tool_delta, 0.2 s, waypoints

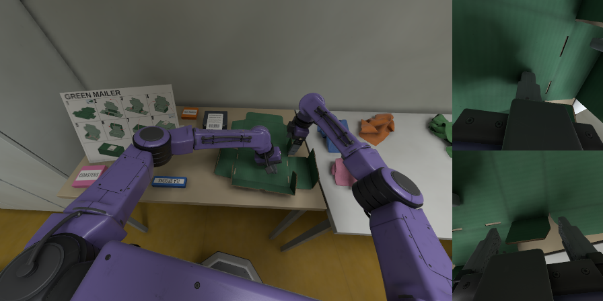R 294 560 486, -5 100 0, 17 1 99, 94. L 209 601 372, 46 89 -7, 87 -46 -15, 0. Base. Head 13 52. Camera 617, 0 78 62, 100 0 0

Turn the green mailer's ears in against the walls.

R499502512500500500501 L500495510501499500501 B500500500 E497499
